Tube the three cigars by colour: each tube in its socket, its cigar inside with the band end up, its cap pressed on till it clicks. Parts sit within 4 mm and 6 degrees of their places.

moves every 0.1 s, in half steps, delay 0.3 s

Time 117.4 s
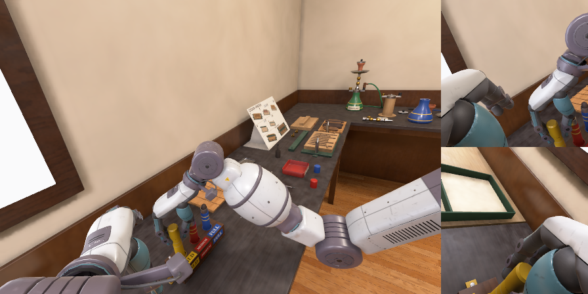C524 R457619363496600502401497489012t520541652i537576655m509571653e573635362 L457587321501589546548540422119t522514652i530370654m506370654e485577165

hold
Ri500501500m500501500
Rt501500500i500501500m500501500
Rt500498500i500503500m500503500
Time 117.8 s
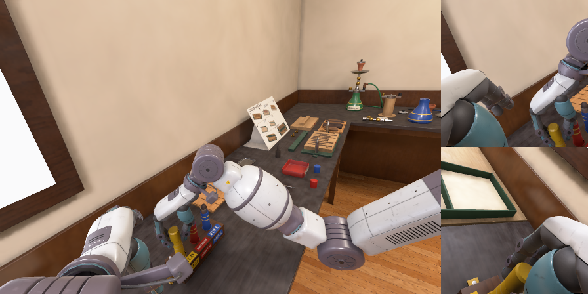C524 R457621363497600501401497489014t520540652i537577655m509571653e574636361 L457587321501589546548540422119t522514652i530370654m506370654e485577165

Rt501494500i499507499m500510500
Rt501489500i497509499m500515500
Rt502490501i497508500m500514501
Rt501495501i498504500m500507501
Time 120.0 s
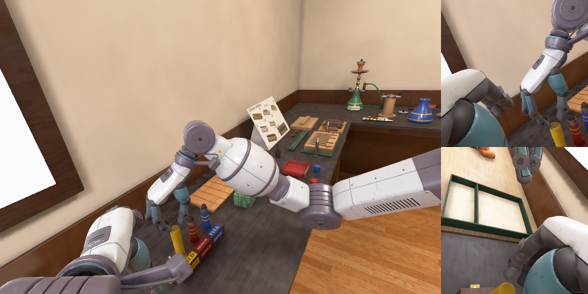C524 R458606362500600502411500454021t522537653i534577655m509580654e569619383 L457587321501589546548540422119t522514652i530370654m506370654e485577165

Rt500504500i500495500m500496500
Rt500504500i500495500m500496500
Rt500504500i500495500m500496500
Rt499504500i500496500m500496500
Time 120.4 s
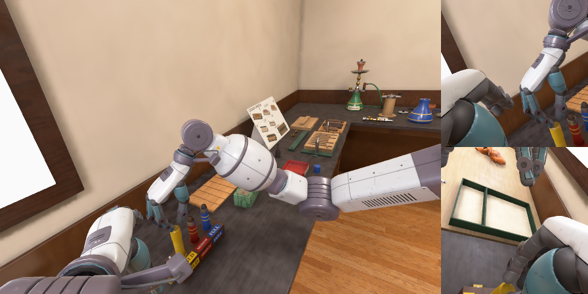C524 R458605363500600501414500448011t522542653i533571655m509575654e569616387 L457587321501589546548540422119t522514652i530370654m506370654e485577165

Rt499504500m500496500
R500502500t500505500m500496500
R500504500t500504500m500496500
R500506500t501505498i499497499m500498499
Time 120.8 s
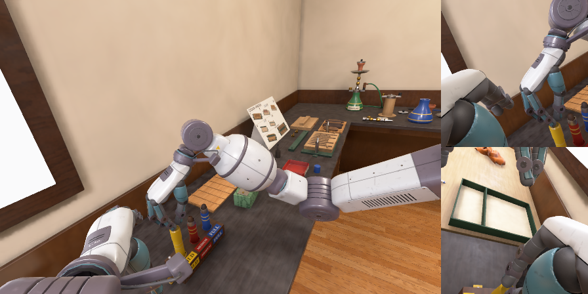C524 R458605363500600501414500448002t522546653i534566655m509571654e569617387 L457587321501589546548540422119t522514652i530370654m506370654e485577165

Rt502518493i498491496m499492496
R500504500t504530487i496485494m499487493
Rt503527488m499488494
Rt503519493i497490496m500493497
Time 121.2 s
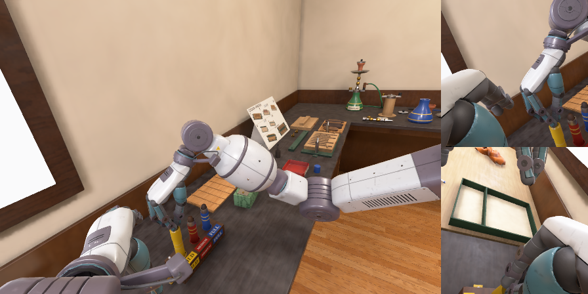C524 R458606363500600500414500448000t521551654i534565655m509566654e570617387 L457587321501589546548540422119t522514652i530370654m506370654e485577165

Rt501510495i499494497m499497498
Rt500502498i500498499m499500500
Rt499498500i501501500m499503501
hold
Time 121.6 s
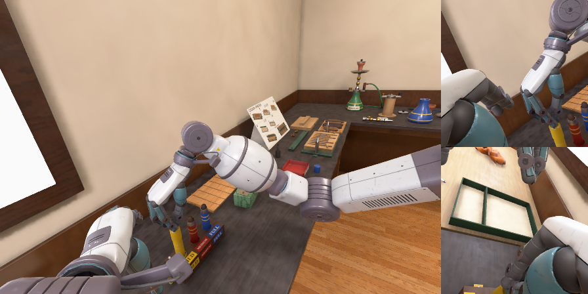C524 R458607363500600501414500448000t521555652i533563655m509564653e570617387 L457587321501589546548540422119t522514652i530370654m506370654e485577165

R500502500m500502501
R502508499
R502514499t501509496i498495498m500496498
R502522499t503526489i496487495m499488494
R501528502t502518493i498491497m499491496
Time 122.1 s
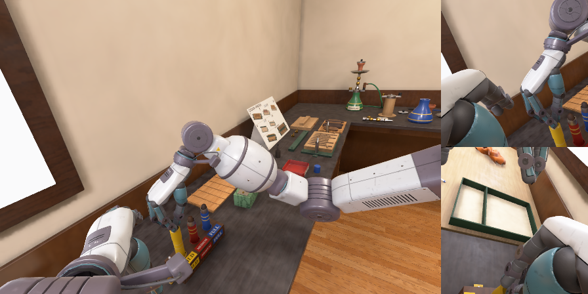C524 R458607363500600501414500448000t521552652i535565655m508567654e570617387 L457587321501589546548540422119t522514652i530370654m506370654e485577165

R500534504t502509496i499496498m500496498
R500534504t501501499i500501500m501500500
R500534504t503518492i498493497m500492496
Rt506534482i496485493m499484491
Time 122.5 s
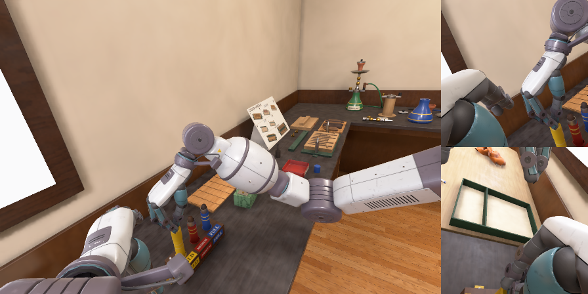C524 R458607362499600500414499448000t520555651i534562654m507564653e570618386 L457586321501589546548540422119t522514652i530370654m506370654e485577165

Rt507539479i495483492m499482490
Rm498483490
Ri493487493
Rt508537480i498481491
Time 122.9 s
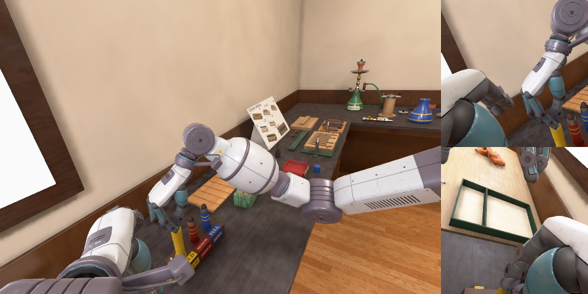C524 R458608362498600500414498448000t520555651i534561653m508564653e571618386 L458586321501589546548540422119t522514652i530370654m506370654e485577165

hold
hold
Rm497482489
Rt508537479i496483491
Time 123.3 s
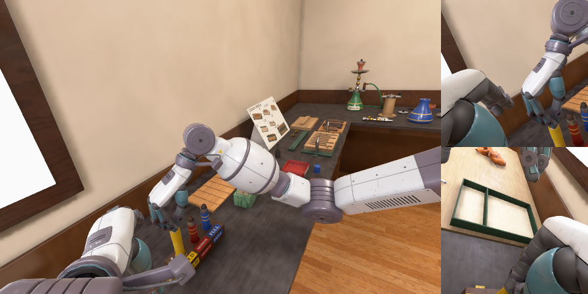C524 R458608362499600500414499448000t518556650i528561653m509565653e571618386 L458586321501589546548540422119t522514652i530370654m506370654e485577165

R499522503
R497510504
R497494504
R499474503t507536480i494485492
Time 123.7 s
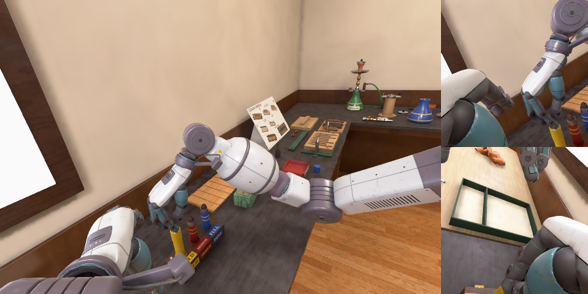C524 R458608362499600500414499449000t520557651i532559653m509565653e571618386 L458586321501589546548540422119t522514652i530370654m506370654e485577165

R500460500t505523488i496492495m498490493e490468523
R501456497t502495499i499510500m500508499e495458539
R502474499t500471504i500525502m501519501e500470530
R501492502t501468504i501522502m500521502
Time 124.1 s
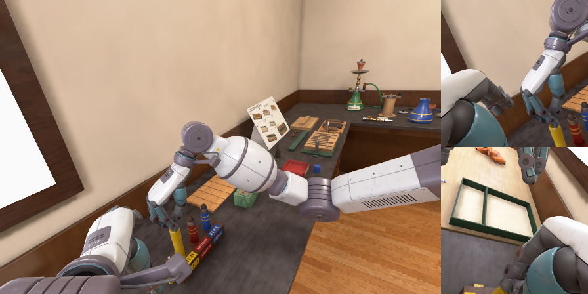C524 R458606363500600500414500449000t521558650i535560653m510565653e569617387 L457587321501589546548540422119t522514652i530370654m506370654e485577165

Ri500520501m500517502
Rt500489500i499509500
hold
hold
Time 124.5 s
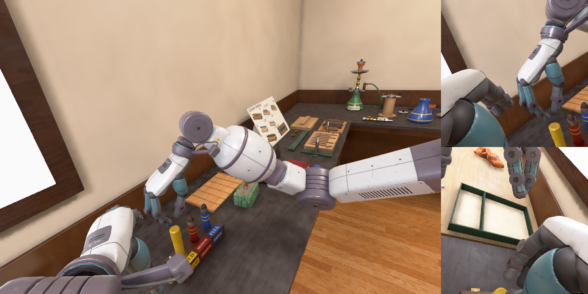C524 R458600362500600501414500448023t521538653i535580655m510581654e569611392 L457586321501589546548540422119t522514652i530370654m506370654e485577165

R500500500
R505496504
R514488510
R534480523500498500500
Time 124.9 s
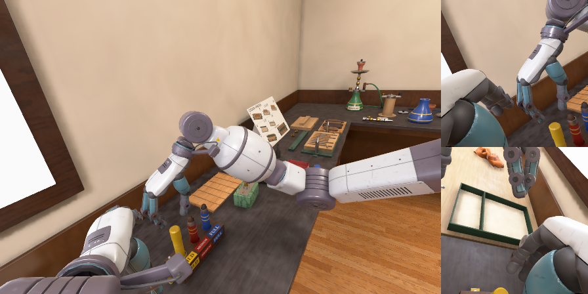C524 R458600362500600501414500448042t522527653i534589655m509589654e569611392 L457586321501589546548540422119t522514652i530370654m506370654e485577165

R557472540
R575474553
R586482561
R591492566499498498500
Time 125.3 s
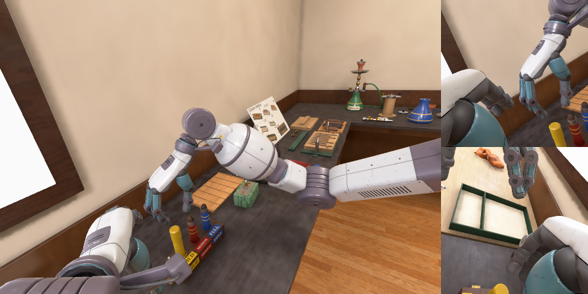C524 R461597365500600501415500448042t522527653i534589655m509589654e571611394 L457587321501589546548540422119t522514652i530370654m506370654e485577165

R593498566
R592504565
R592508565501498497500
R593510566e582512527
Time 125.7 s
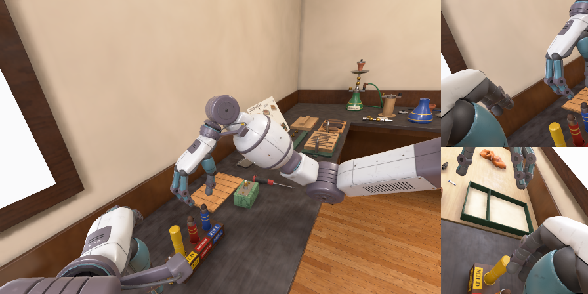C524 R478593377499600501415500447042t522527653i534589655m509589654e583612403 L457587321501589546548540422119t522514652i530370654m506370654e485577165

R593510566499498498500e584512524
R593512566499498498500e601496538
R593516566e615480548
R593516566499498498500e612482538
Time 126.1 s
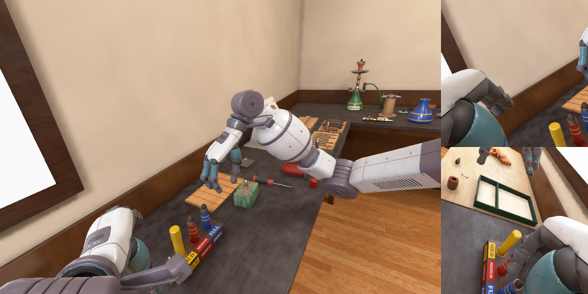C524 R498594390499600501416500446042t522527653i534589655m509589654e601615410 L457586321501589546548540422119t522514652i530370654m506370654e485577165

R592518565499496498500e603492521
R591518566e598496510
R591520566e596496506
R592522565499498498500e596494502
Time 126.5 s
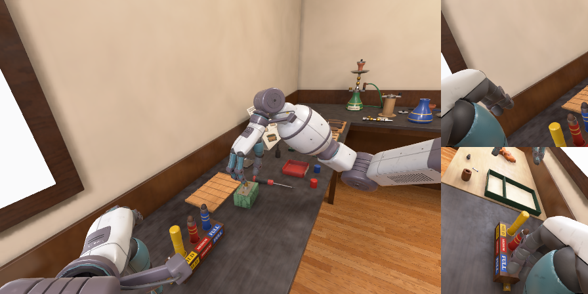C524 R517597404499600501416500445042t522527653i534589655m509589654e624614418 L457587321501589546548540422119t522514652i530370654m506370654e485577165

R592524565e610474508
R591524566e619456512
R592526565
R590528564499498498500
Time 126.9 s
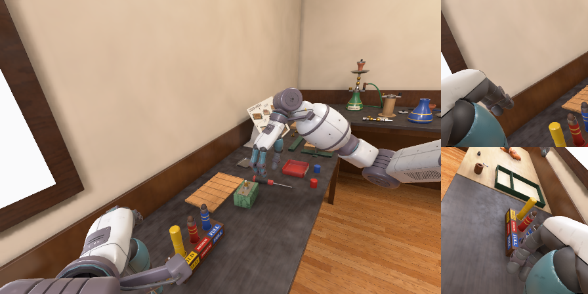C524 R537601418499600501417500444042t522527653i534589655m509589654e645613419 L457587321501589546548540422119t522514652i530370654m506370654e485577165

R587528563
R584532562501498497500e572486483
R583534560e563492478
R583538560499498498500e558494477
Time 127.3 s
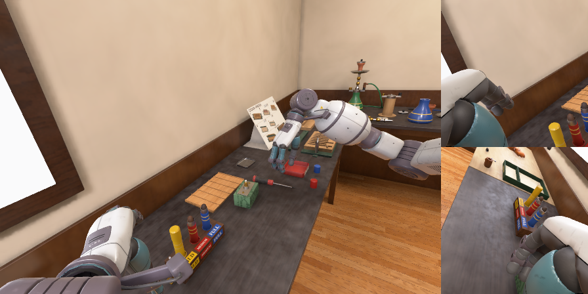C524 R556607432499600500418500443042t522527653i534589655m509589654e668606419 L457586321501589546548540422119t522514652i530370654m506370654e485577165

R582542559e553496477
R579550556502498499500e546500476
R572560551e539506475
R554562539501498497500e527508479
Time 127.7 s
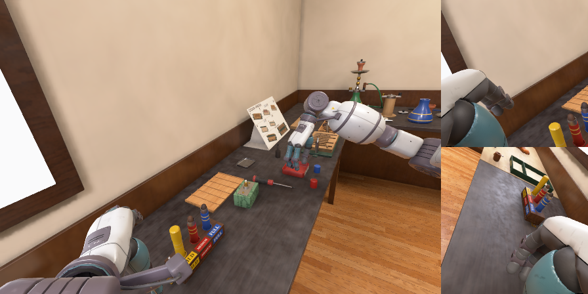C524 R574614445499600500418500442042t522527653i534589655m509589654e682604414 L457586321501589546548540422119t522514652i530370654m506370654e485577165

R534562525e514512484
R515550512
R505536504
R500518500
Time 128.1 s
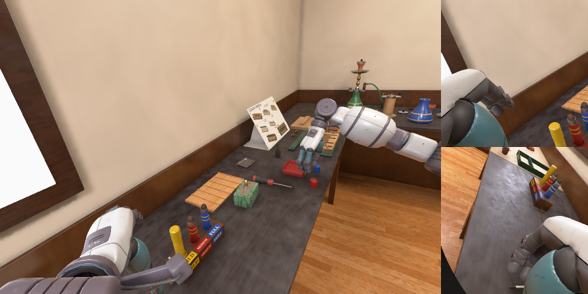C524 R589625455499600500419499441042t522527653i534589655m509589654e691605409 L457587321501589546548540422119t522514652i530370654m506370654e485577165

hold
hold
hold
R506506495
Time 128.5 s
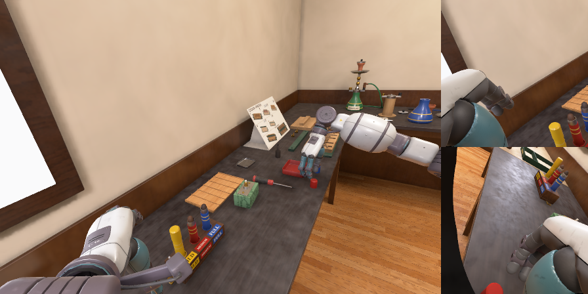C524 R591633457500600500419500441042t522527653i534589655m509589654e692607407 L457587321501589546548540422119t522514652i530370654m506370654e485577165

R514512488
R516520487
R512526489
R508530494
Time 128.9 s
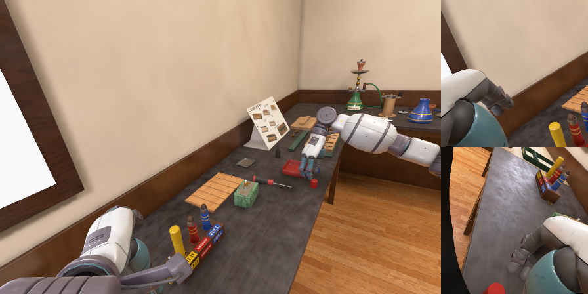C524 R592634456500600501419501441042t522527653i534589655m509589654e692607407 L457587321501589546548540422119t522514652i530370654m506370654e485577165

R504530498
R500526500
R500520500e495512491
R500510500
